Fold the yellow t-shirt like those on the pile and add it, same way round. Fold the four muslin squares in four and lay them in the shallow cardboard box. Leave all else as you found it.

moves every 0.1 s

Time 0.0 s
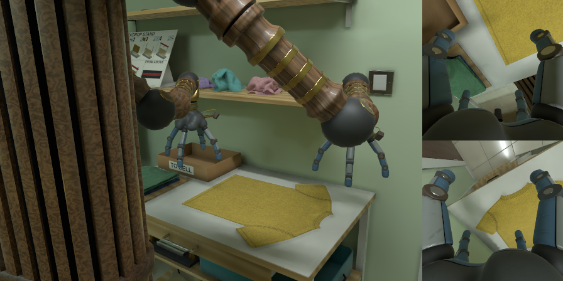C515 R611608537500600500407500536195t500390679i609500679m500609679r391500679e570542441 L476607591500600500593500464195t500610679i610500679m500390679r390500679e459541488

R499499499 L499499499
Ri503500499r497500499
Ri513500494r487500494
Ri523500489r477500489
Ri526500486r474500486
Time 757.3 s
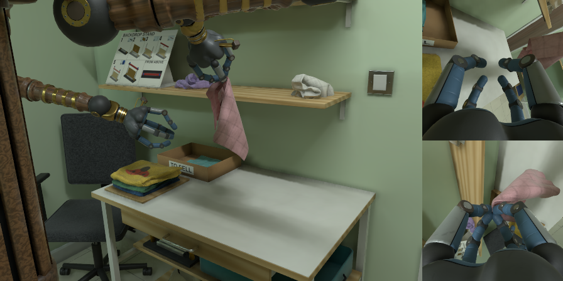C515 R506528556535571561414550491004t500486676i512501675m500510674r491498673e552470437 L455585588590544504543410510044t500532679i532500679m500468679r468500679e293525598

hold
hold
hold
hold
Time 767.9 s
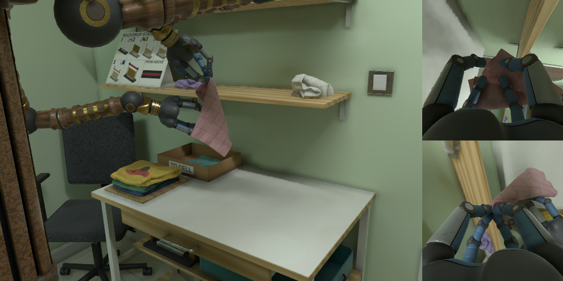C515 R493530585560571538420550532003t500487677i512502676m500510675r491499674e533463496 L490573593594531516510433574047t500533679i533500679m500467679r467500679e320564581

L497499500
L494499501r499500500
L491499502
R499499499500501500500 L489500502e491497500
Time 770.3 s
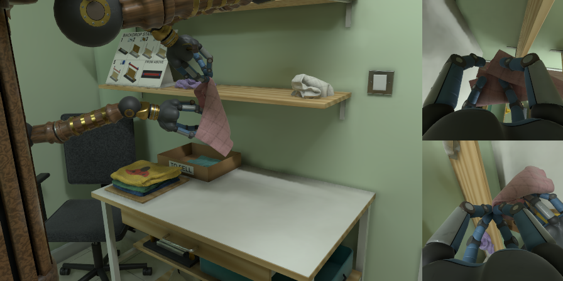C515 R493530585560571537420550533003t500487677i512502676m500510675r491499674e533463496 L489574590593528524502432573051t500535679i535500679m500464679r465500679e321576566

L501499500e503499503
Le502500502
hold
L499499499
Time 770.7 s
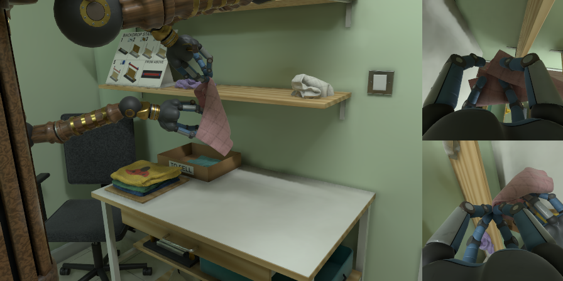C515 R493530585560571537420550533003t500487677i512502676m500510675r491499674e533463496 L489574590593528524502432573051t500535679i535500679m500464679r465500679e322576567

hold
hold
hold
hold
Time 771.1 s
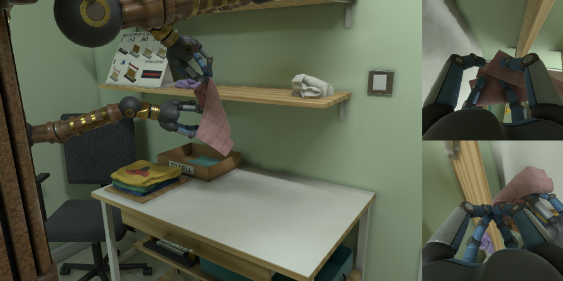C515 R493530585560571537420550533003t500487677i512502676m500510675r491499674e533463496 L489574591593528524502432573051t500535679i535500679m500464679r465500679e322576567

hold
hold
hold
hold
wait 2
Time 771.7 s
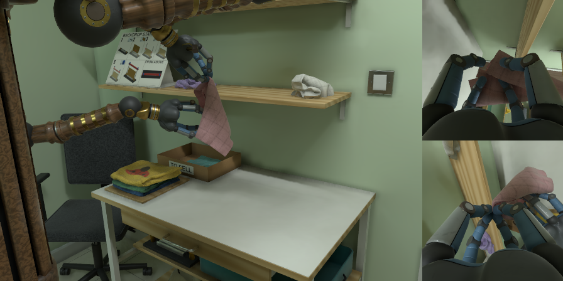C515 R493530585560571537420550533003t500487677i512502676m500510675r491499674e533463496 L489574591593528524502432573051t500535679i535500679m500464679r465500679e322576567

hold
hold
L500498501i499500500m500501500r501500500
L501497502t500498500i496500499m500504499r504500499
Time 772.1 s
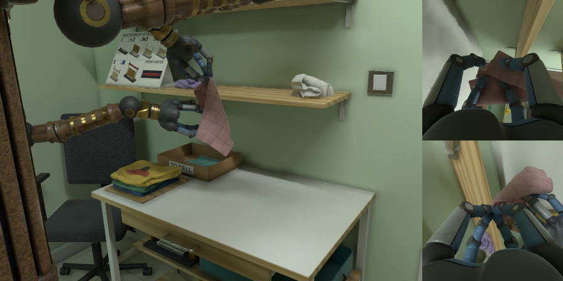C515 R493530585560571537420550533003t500487677i512502676m500510675r491499674e533463496 L489573591593528524502432573050t500535679i535500679m500465679r465500679e322575567

L501497502t500494498i490500496m500510496r510500496
L501498502t500497500i497500500m500503500r503500500
L501498502t500498499i496500499m500504499r504500499
L501498502t500501501i503500502m500498502r497500502
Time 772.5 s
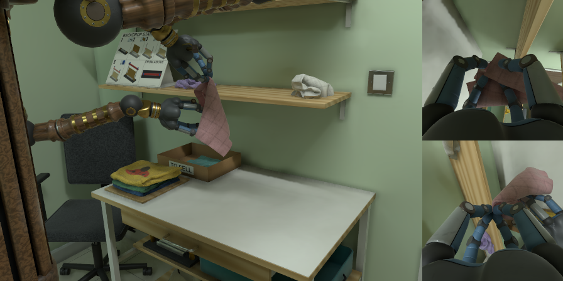C515 R493530585560571537420550533003t500487677i512502676m500510675r491499674e533463496 L490573593593528524502431573041t500531678i529500678m500471677r471500678e322574569

L501498501t500498499i497500499m500503499r503500499
Lt500494497i491500496m500508496r509500496
Lt500501500i499500500m500500501r501500500
Lt500499500i497500499m500503499r503500499
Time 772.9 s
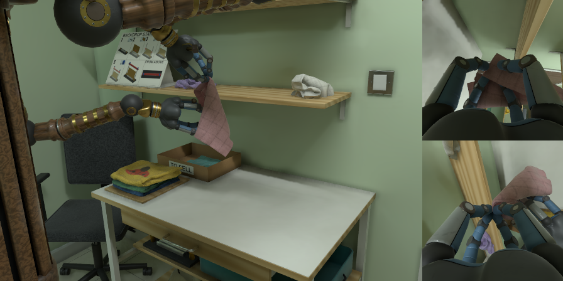C515 R493530585560571537420550533003t500487677i512502676m500510675r491499674e533463496 L490573593593528524502432573036t500529677i525500676m500474677r475500676e323574569

Lt500501503i504500503m500497503r496500503
Lt500499502
Lt500498499i495500499m500505499r505500499
Lt500498500i500500501m500501501r500500501
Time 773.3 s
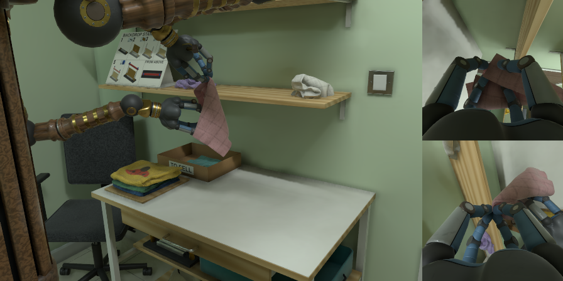C515 R493530585560571537420550533003t500487677i512502676m500510675r491499674e533463496 L490573593593528524502431573033t500528678i525500677m500475678r475500678e323574569

Lt500498499i498500499m500502499r502500499
Lt500493498i492500496m500509496r508500496
Lt500498501i500500501m500500501r500500501
Lt500498499i495500498m500505498r505500498
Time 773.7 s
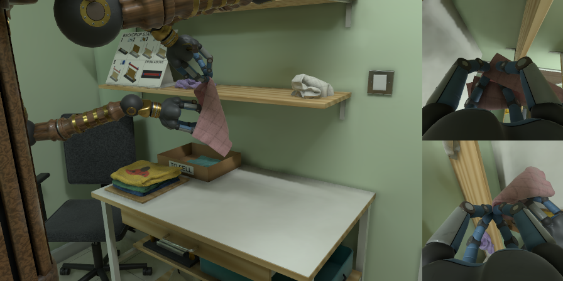C515 R493530585560571537420550533003t500487677i512502676m500510675r491499674e533463496 L490573593593528524502432573026t500524678i522500677m500478677r478500677e323574569

Lt500502502i504500503m500495503r496500503
Lt500499501i501500502m500499502r499500502
Lt500499500i501500500m500500501r499500500
Lt500492497i489500495m500512495r511500495
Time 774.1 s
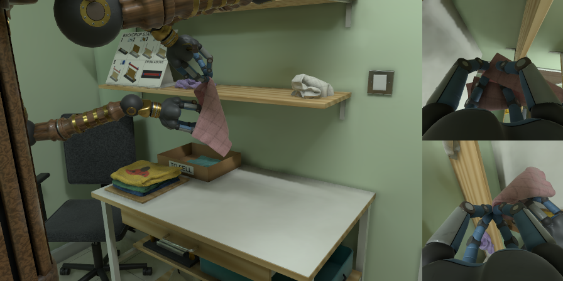C515 R493530585560571537420550533003t500487677i512502676m500510675r491499674e533463496 L490573593593528524502432573025t500523678i522500677m500478678r478500678e323574569

Lt500499500i498500500m500503499r502500500
Lt500496498i494500498m500506497r506500498
Lt500503502i505500503m500494503r495500503
Lt500501501i502500502m500498502r498500502
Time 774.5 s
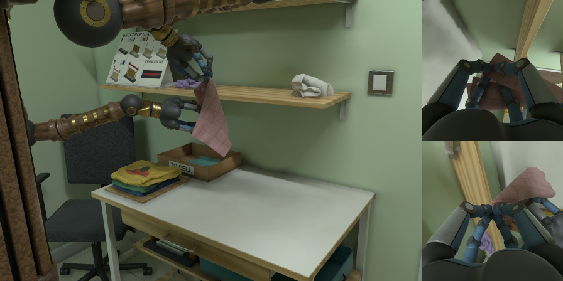C515 R493530585560571537420550533003t500487677i512502676m500510675r491499674e533463496 L490573593593528524502432573019t500520678i519500677m500482677r481500677e323574569

Lt500500501i499500500m500500501r501500500
Lt500491495i487500493m500513493r513500493
Lt500500501i499500500m501500500r501500500
Lt500497499i495500498m500505498r505500498
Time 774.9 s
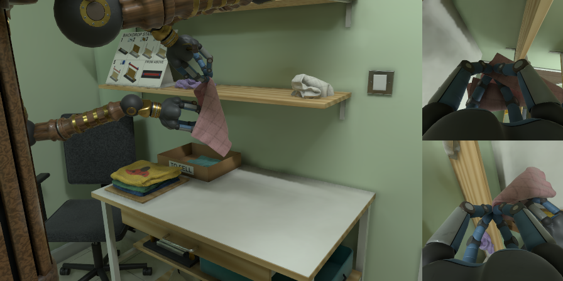C515 R493530585560571537420550533003t500487677i512502676m500510675r491499674e533463496 L490573593593528524502431573012t500517677i515500676m500485676r486500676e323574569

Lt500493496i490499494m501511494r510500494
Lt500490495i487500493m500513493r513500493
Lt500504503i507499504m501495504r494500505
Lt500503502i502498501m501498501r498500502
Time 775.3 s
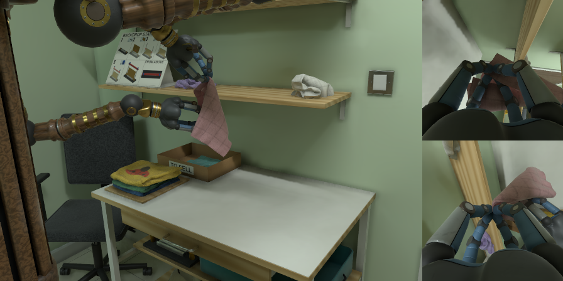C515 R493530585560571537420550533003t500487677i512502676m500510675r491499674e533463496 L490573593593528524502431573010t500516677i514501676m500486676r487500676e323574569

Lt500493496i489498494m501511494r510500494
Lt500484490i476499485m500523485r523500485
Lt500482489i473499482m500527482r525500482
Lm501525482r525501482
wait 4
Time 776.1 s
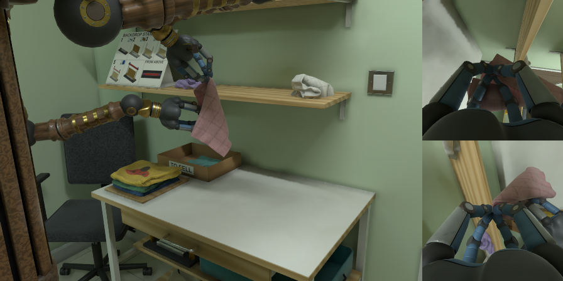C515 R493530585560571537420550533003t500487677i512502676m500510675r491499674e533463496 L490573593593528524502431573002t500512675i510502674m499490675r489499675e323574569

R504500495501498500500 L499497499
R508501491501496500500 L498495498499499501500
R513502487501493499500 L498492496499499502500
R516503484501492499500 L499489495500500502500
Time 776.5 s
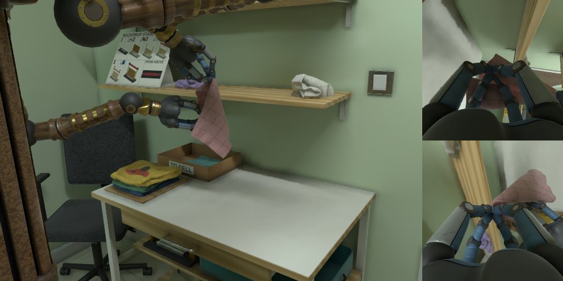C515 R497531582558570542419551528003t500487677i512502676m500510675r491499674e537463490 L489571593593529524502432574002t500512675i510502674m499490675r489499675e323574570

R516505483501491499500 L498488495500500502500
R515506484502491499500e515498465 L497488495499500502500
R514506485502491499500e513500466 L497486496499500502500
R512506485501491499500e512503467 L497486496499500502500
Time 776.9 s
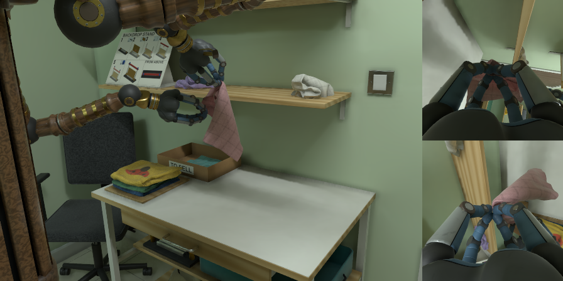C515 R504533576553568551416552518003t500487677i512502676m500510675r491499674e544463475 L489566591592532524504433574002t500512675i510502674m499490675r489499675e324572573

R511507486502491499500t500509495i488498493m500489493r509501494e512503465 L497486495499500502500
R511508487503490498500t500508496i490498495m500491495r508501496e511505464 L497486495500500502500
R510509487503489498500i490498494 L497485495500500502500
R509511487503488499500i489498494 L497484494500500502500
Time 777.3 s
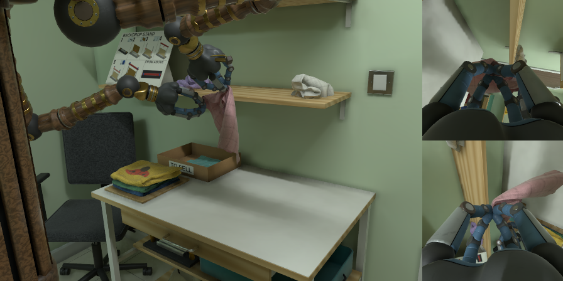C515 R509537571546565561416553507003t500487677i512502676m500510676r491498675e549464459 L488559589591535524506434575002t500512675i510502674m499490675r489499675e326569577

R508512488503488499500t500510494i485498492m500487492r512502493 L498483494500501502500
R508513488503488498500t500513492i482498489m500483489r515502490 L498482494500501502500
R507515488503488498500t500515491i479498487m500480487r518501488 L497482493499500502500
R506515488503488498500t500517489i476498484m500477485r521501486 L497482493499500501500e510495508
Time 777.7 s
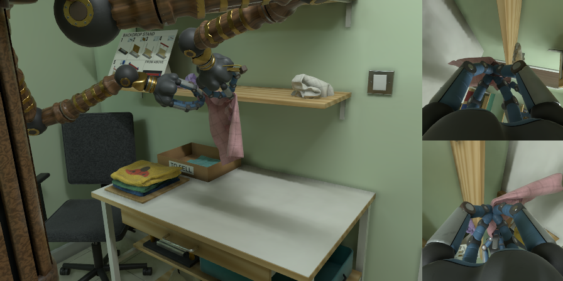C515 R512544566535561571417555494002t500487677i512502676m500510675r492499675e552469441 L487552587589539523509435575002t500512675i510502674m499490675r489500675e328565582

R504514490503489498500t500519487i473498481m500475482r523501483 L498483493500501501500e510494508
R503513491502490499500t500521486i472498479m500473480r525502481 L498485494500501501500
R502510494502493500500 L498489495500500501500
R500507496501495500500t500519487i473498481m500475482r524502483 L498492497
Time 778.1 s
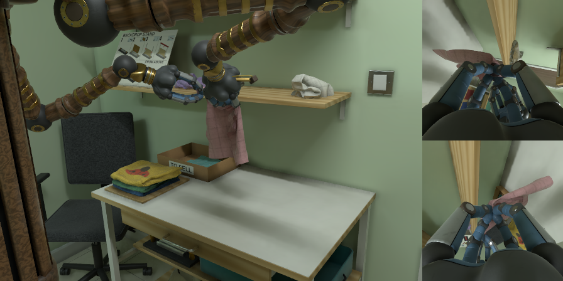C515 R514549563526558578420557484002t500488677i511502676m500509675r492499675e552473428 L487546584589540522511435575002t500512675i510502674m499490675r489500675e332563585

R499503498t500514491i480498487m500481488r517501489 L498495498
Rt500511493i484498490m500486491r513501492 L498497499500500500500
Rt500508495i489498493m500491494r508501495 L498497499
R499499499t500500499i499498499m500501499r498502500 L498496499
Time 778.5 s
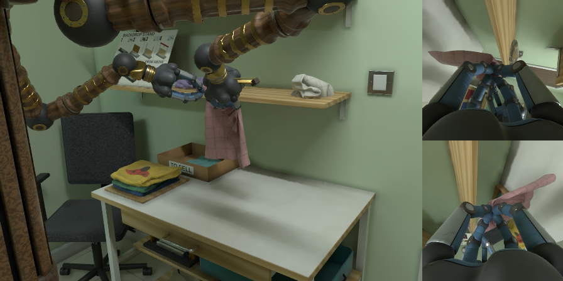C515 R514550563524558578420557482003t500487677i512501676m500510676r492498675e552474427 L486545583589541522511435575002t500512675i510502674m499490675r489499675e333562586

R500500498t500491501i510499502m500512502r486502503 L499496498499500501500
R500501498t500495502i507499503m500508503r490501504 L499495498
R500501498t500491502i512500503m500511503r488501504 L499495498
R499501497t500496500i505500501m500505501r495500501 L499494497
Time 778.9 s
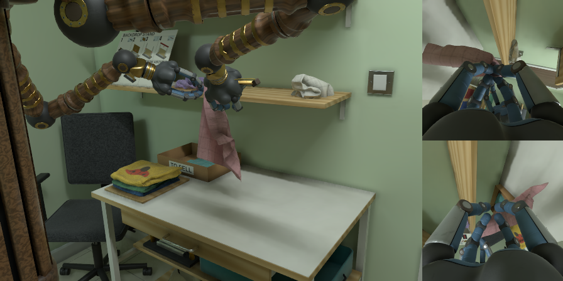C515 R515551562524558578420557482020t500480679i520500679m500520678r480500679e552474426 L487543583588542522512436576002t500512675i510502674m499490675r489500675e334561588

R499501497501499499500t500492499i508500500m500508500r491500500 L499493497500500501500
R499502496t500491500i509500500m500510500r490500500 L499493497
R499504494501498500500 L499493497
R499506492502497500500 L499492496500501501500
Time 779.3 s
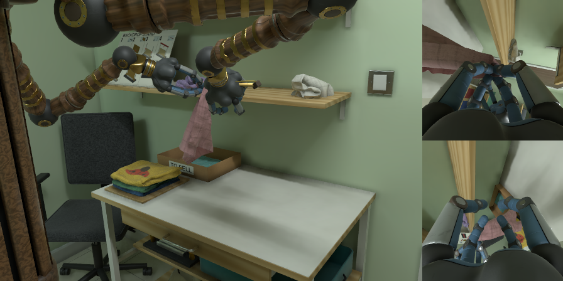C515 R515552560523556579421558482041t500469679i530500679m500530678r470500679e552476423 L487540582588543522512436576002t500512675i510502674m499490675r489500675e336559590

R498509488502498500500 L500491496
R498511485502498499500 L500490496
R498513482502497499500 L500489495500500501500
R496515480502497500500 L500488494
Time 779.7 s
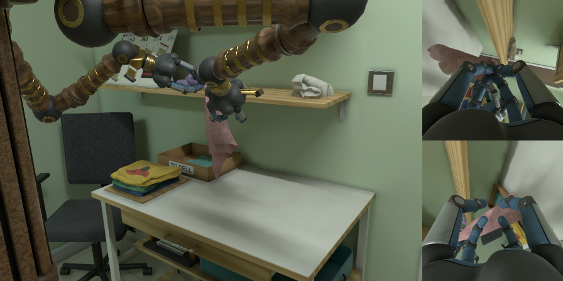C515 R515557554520554582422559480044t500468679i532500679m500532679r468500679e551483413 L487536580587544521514437576002t500512675i510502674m499490675r489500675e339556593

R497517478502497500500 L501487494500500501500
R497519476501497499500 L501487494
R496520474501497499500 L501486495500501501500
R496521473502497500500 L501486495
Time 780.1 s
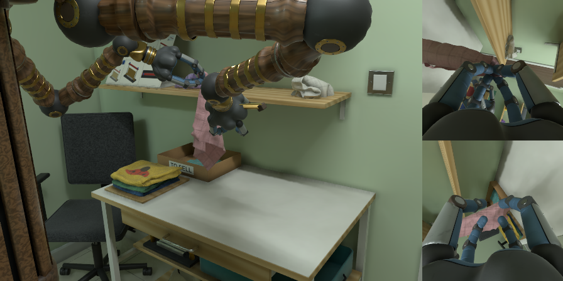C515 R514566544517552584423561478044t500468679i532500679m500532679r468500679e546492398 L488531577587546520516437576002t500512675i510502674m499490675r489499674e344551597

R497520474 L501486495m501525482
R497518477501498500500 L500488495499500501500
R497514483501498500500 L500491497
R497510488 L500494498500500500500
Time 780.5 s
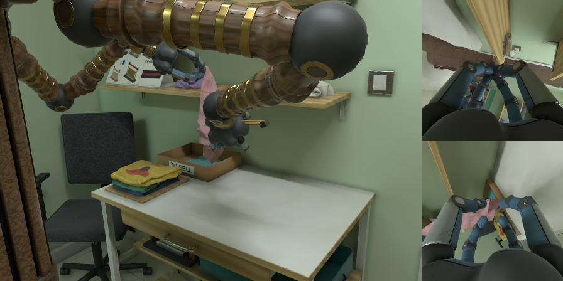C515 R513574534514549586424561478044t500468679i532500679m500532679r468500679e539499384 L489526575586547519517438577002t500512675i510503674m499490675r489499675e349547600

R498504494500499500500 L499496499
hold
R498499500
hold
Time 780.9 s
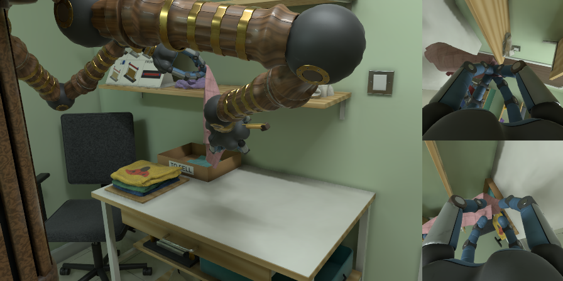C515 R513575532514549586424561477044t500468679i532500679m500532679r468500679e538500382 L489525575586547520517438577003t500512675i510502674m499490675r489499675e349546600

hold
hold
L498499500t500484489r525501482
R498499501 L497499501
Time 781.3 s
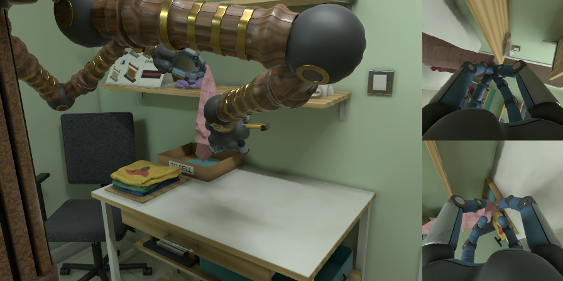C515 R513575532514550586424561477044t500468679i532500679m500532679r468500679e538500382 L490525575586547520516438576003t500512675i510502674m499490675r489499675e349546600

hold
hold
hold
hold
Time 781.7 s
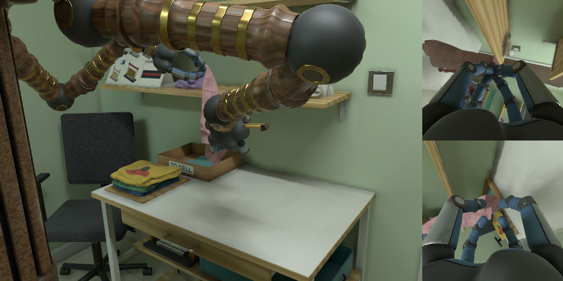C515 R513575532514550586424561477044t500468679i532500679m500532679r468500679e538500383 L489525575586547520516438577003t500512675i510502674m499490675r489499675e349546600

hold
hold
hold
hold
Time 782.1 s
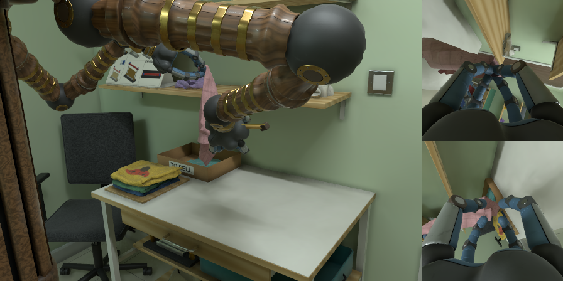C515 R513575532514550586424561477044t500468679i532500679m500532679r468500679e538500383 L489525575586547520516438577003t500512675i510502674m499490675r489499675e349546600

hold
hold
hold
hold
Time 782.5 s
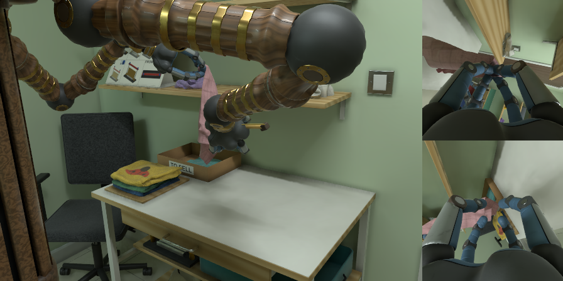C515 R513575532514550586424561477044t500468679i532500679m500532679r468500679e538500383 L489525575586547520516438577003t500512675i510502674m499490675r489499675e349546600

hold
hold
hold
hold
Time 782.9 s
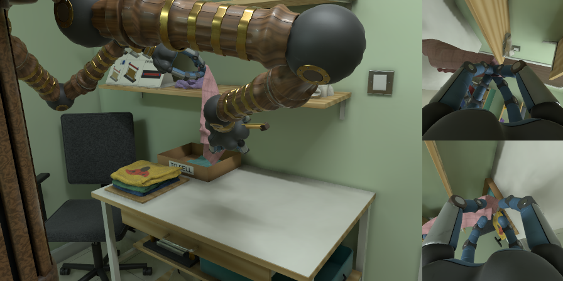C515 R513575532514550586424561477044t500468679i532500679m500532679r468500679e538500383 L489525575586547520516438577003t500512675i510502674m499490675r489499675e349546600

hold
hold
hold
hold
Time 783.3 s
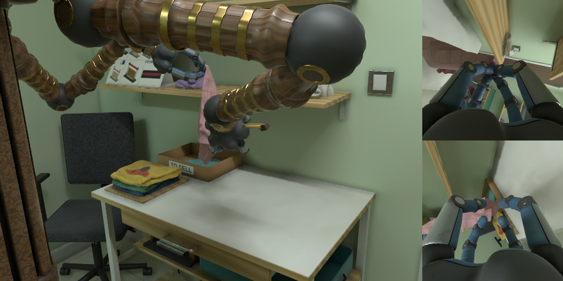C515 R513575532514550586424561477044t500468679i532500679m500532679r468500679e538500383 L489525575586547520516438577003t500512675i510502674m499490675r489499675e349546600

hold
hold
hold
hold
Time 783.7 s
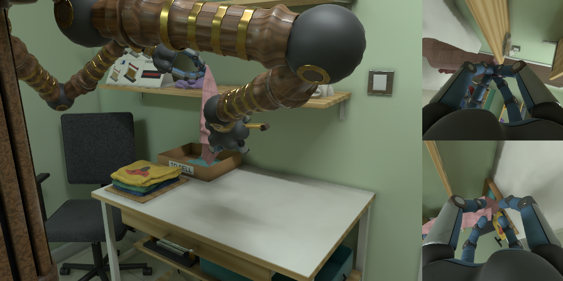C515 R513575532514550586424561477044t500468679i532500679m500532679r468500679e538500383 L489525575586547520516438577003t500512675i510502674m499490675r489499675e349546600

hold
hold
hold
hold
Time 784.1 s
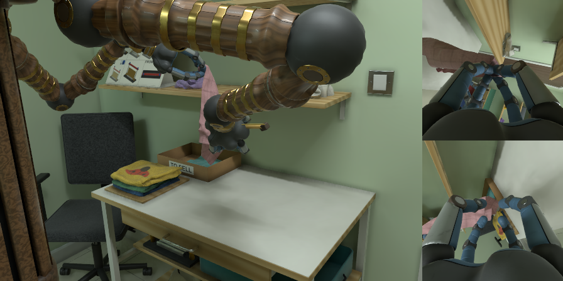C515 R513575532514550586424561477044t500468679i532500679m500532679r468500679e538500383 L489525575586547520516438577003t500512675i510502674m499490675r489499675e349546600

hold
hold
hold
hold
